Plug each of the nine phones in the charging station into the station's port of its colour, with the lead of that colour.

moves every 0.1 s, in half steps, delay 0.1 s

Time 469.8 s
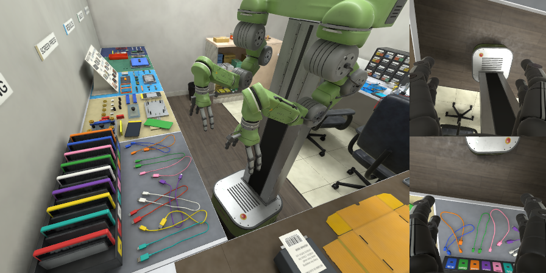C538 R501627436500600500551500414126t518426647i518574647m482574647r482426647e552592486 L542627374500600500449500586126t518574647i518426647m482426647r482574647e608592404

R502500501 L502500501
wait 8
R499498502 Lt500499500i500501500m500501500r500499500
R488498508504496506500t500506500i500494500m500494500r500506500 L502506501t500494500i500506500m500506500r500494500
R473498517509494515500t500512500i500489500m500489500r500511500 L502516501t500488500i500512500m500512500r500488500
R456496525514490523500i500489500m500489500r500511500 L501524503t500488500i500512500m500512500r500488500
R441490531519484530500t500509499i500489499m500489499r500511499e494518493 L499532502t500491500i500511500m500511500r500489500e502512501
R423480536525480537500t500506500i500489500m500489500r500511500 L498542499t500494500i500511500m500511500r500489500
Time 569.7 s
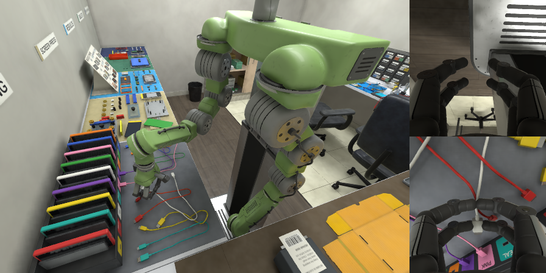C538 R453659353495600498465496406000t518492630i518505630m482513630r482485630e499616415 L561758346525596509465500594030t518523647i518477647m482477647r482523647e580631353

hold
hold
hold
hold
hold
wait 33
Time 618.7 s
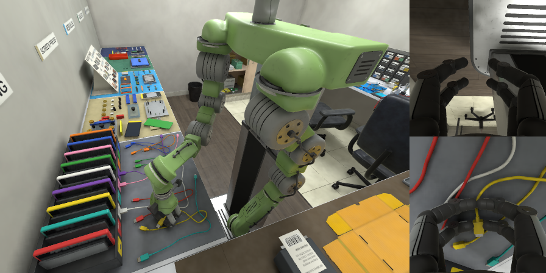C538 R471669332498600496586500448000t519493631i518506631m482514630r482486630e500624404 L561758346525596509465500594030t518523647i518477647m482477647r482523647e580631353

hold
hold
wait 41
R500490502
R500476500
R496460493500506500500
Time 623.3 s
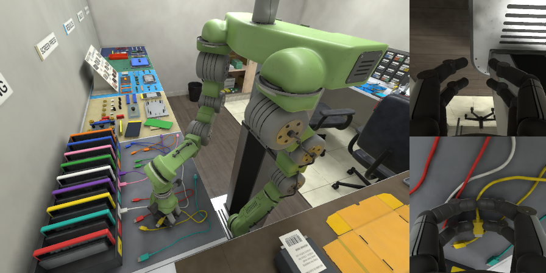C538 R471667332498600496586500448000t519493631i518506631m482514630r482486630e500624404 L561758346525596509465500594030t518523647i518477647m482477647r482523647e580631353

R492454484500518500500
R479466460498540500500
R466486436498560500500
R457500424498570500500
R454508425498570501500e468472429 Le498500500
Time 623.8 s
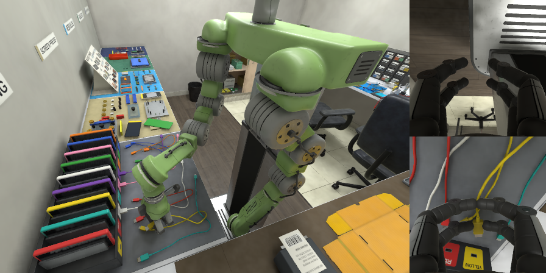C538 R465660322497600497563499423000t519493631i518506631m482514630r482486630e496616395 L561758346525596509465500594030t518523647i518477647m482477647r482523647e580631353

R456514442498552501500
R460518462498530501500
R472514481498514501500
R483506494
R494502501
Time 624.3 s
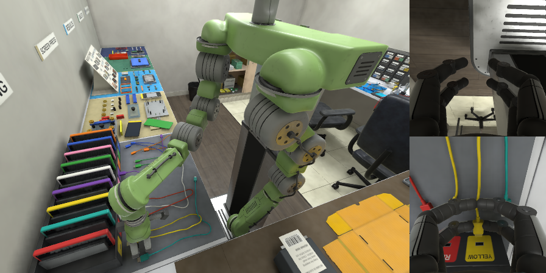C538 R456664310496600498534500406000t519493631i518506631m482514630r482486630e489610381 L560758346525596509465500594030t518523647i518477647m482477647r482523647e580631353

hold
hold
hold
hold
R500500502
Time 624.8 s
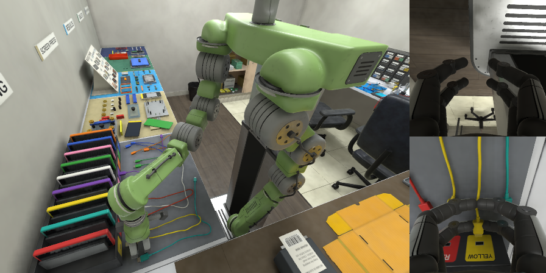C538 R455664310495600497534499406000t519493631i518506631m482514630r482486630e489610381 L561758346525596510465500594030t518523647i518477647m482477647r482523647e580631353

hold
hold
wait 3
R498498501
R494498499500500502500
R492498498
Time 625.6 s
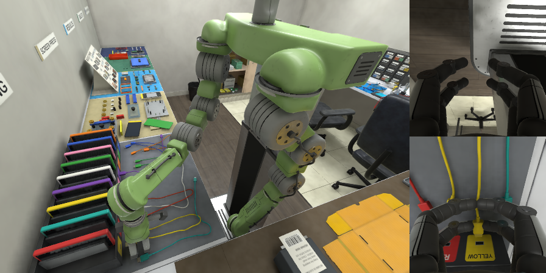C538 R455664309495600497534499406000t519493631i518506631m482514630r482486630e489610381 L561758346525596509465500594030t518523647i518477647m482477647r482523647e580631353

R492496498
R492498498498500501500
R490498498
R490498500
R490498500
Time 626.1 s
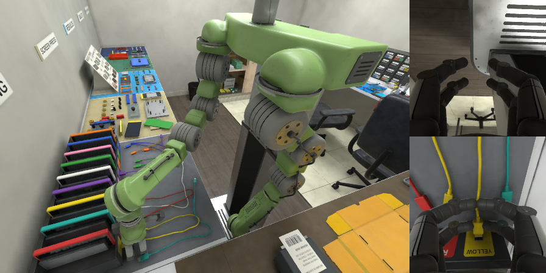C538 R452664308494600496534499406000t519493631i518506631m482514630r482486630e488610380 L561758346525596509465500594030t518523647i518477647m482477647r482523647e580631353

R492498498
R492498498
R490498498
R488498497
R486498497
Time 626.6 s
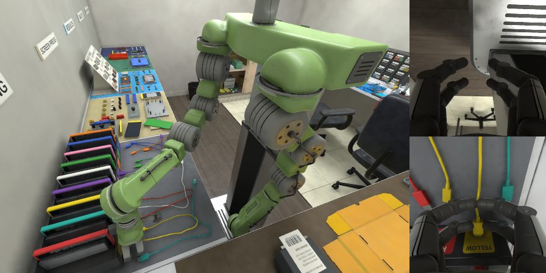C538 R450664307494600497534499406000t519493631i518506631m482514630r482486630e486609379 L561758346525596509465500594030t518523647i518477647m482477647r482523647e580631353

R484498496
R482498496
R482498496
R482498498
R484500498
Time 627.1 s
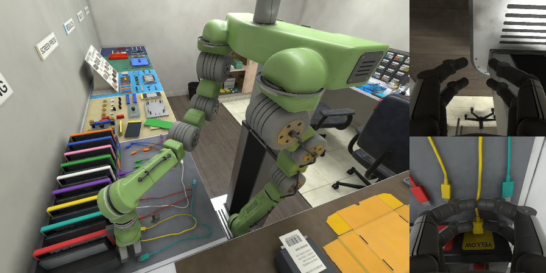C538 R449664307493600496534499406000t519493631i518506631m482514630r482486630e485608378 L561758346525596509465500594030t518523647i518477647m482477647r482523647e580631353

hold
R488500499
R492500500
R494500501
R496500501
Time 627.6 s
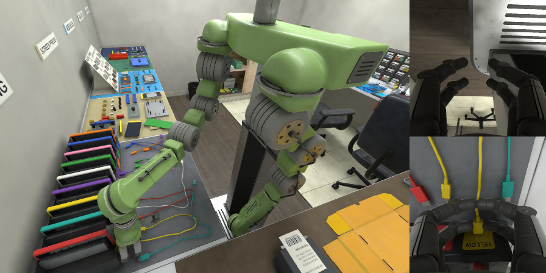C538 R449664307493600496534499406000t519493631i518506631m482514630r482486630e485608378 L561758346525596509465500594030t518523647i518477647m482477647r482523647e580631353

hold
hold
R498500501500500500500
hold
hold
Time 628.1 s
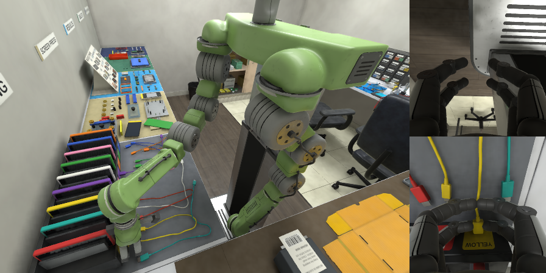C538 R449664307493600496534499406000t519493631i518506631m482514630r482486630e486608379 L561758346525596509465500594030t518523647i518477647m482477647r482523647e580631353

hold
R500500502
R500500502500500500500
hold
hold
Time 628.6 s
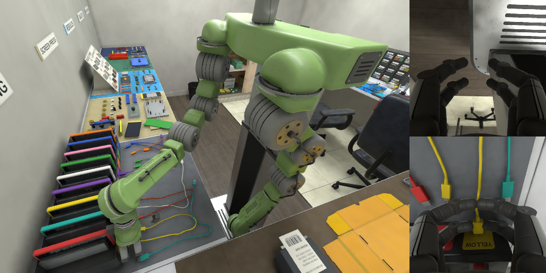C538 R449664307493600496534499406000t519493631i518506631m482514630r482486630e486608379 L561758346525596509465500594030t518523647i518477647m482477647r482523647e580631353

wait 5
Rt500515488i500475480m500477484r500524484
R498500501t500505494i500489490m500486492r500514492
Rt500494499i500506498m500499499r500501499
R496500501500502498500t500490500i500512500m500504501r500496501
R496500501t500489501i500514501m500505501r500495501
Rt500493501m500505501r500495501
Ri500504500m500502500r500498500
